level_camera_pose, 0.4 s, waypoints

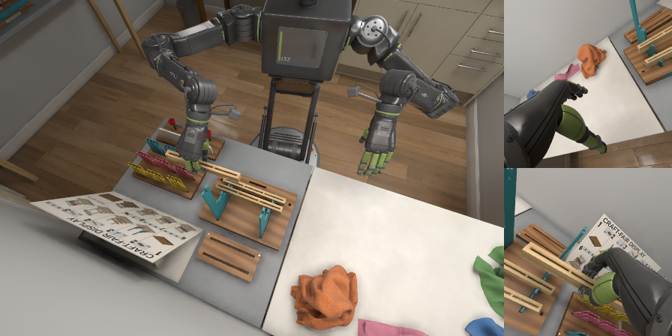R -177 626 345, -3 100 -5, -37 -6 -93, 15, tips 15 31 124, 24 61 126, 6 62 125, -10 43 56, -22 42 51. L 324 640 375, 0 100 0, 21 0 98, 96, tips 15 12 123, 21 -106 124, 4 -106 125, -13 -107 122, -28 -104 102. Base. Camera 876, -3 88 47, 100 3 0
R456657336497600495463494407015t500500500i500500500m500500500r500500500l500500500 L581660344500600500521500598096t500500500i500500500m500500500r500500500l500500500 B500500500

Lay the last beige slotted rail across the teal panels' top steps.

R478660329498600495463494407001t502512496i499493498m500495498r499500501l501499501
